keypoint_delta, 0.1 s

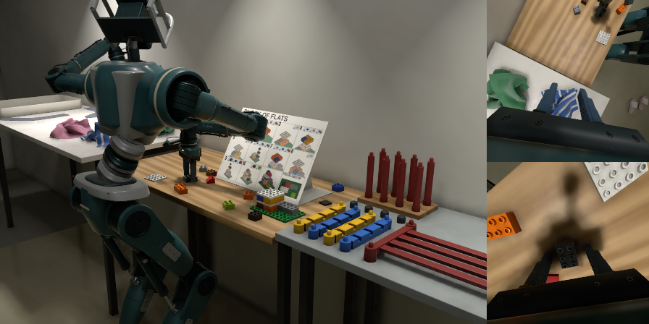R -211 566 1766, 0 100 0, -44 0 90, 64. L -508 263 2092, 29 94 -18, -54 1 -84, 40. Base. Camera 584, 0 28 96, 100 1 0

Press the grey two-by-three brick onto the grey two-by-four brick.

R500500500482500536518500464 B500500500
